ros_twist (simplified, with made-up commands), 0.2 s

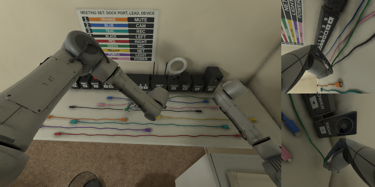R 657 -565 47, 0 -64 -77, 100 0 0, 2, tips 16 37 134, 18 63 136, 7 48 70, -11 46 61. L 567 61 47, -18 62 -76, -96 -29 0, 2, tips 16 -38 135, 17 -64 136, 7 -48 71, -10 -44 62. Base. Head 0 47. Camera 137 -4 631, 68 0 -73, 0 -100 0

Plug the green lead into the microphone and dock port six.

right_twist: {linear: {x: -0.020, y: 0.194, z: 0.074}, angular: {x: -0.03, y: -0.01, z: 0.43}}
right_gripper: {position: 0.000}
right_thumb: {thumb_x: 0.004, thumb_y: 0.016, thumb_z: -0.008}
right_index: {index_x: 0.005, index_y: -0.006, index_z: -0.004}
right_middle: {middle_x: 0.000, middle_y: 0.005, middle_z: -0.009}
right_ring: {ring_x: 0.000, ring_y: 0.003, ring_z: -0.005}
left_twist: {linear: {x: 0.041, y: 0.086, z: 0.079}, angular: {x: 0.00, y: -0.01, z: -0.61}}
left_gripper: {position: 0.000}
left_thumb: {thumb_x: -0.005, thumb_y: 0.025, thumb_z: 0.015}
left_index: {index_x: -0.005, index_y: -0.025, index_z: 0.015}
left_middle: {middle_x: 0.000, middle_y: -0.001, middle_z: -0.013}
left_ring: {ring_x: -0.005, ring_y: -0.004, ring_z: 0.001}
cmd_vel: {linear: {x: 0.000, y: 0.000}, angular: {z: 0.00}}
head: {pan: 0.00, tilt: 0.00}
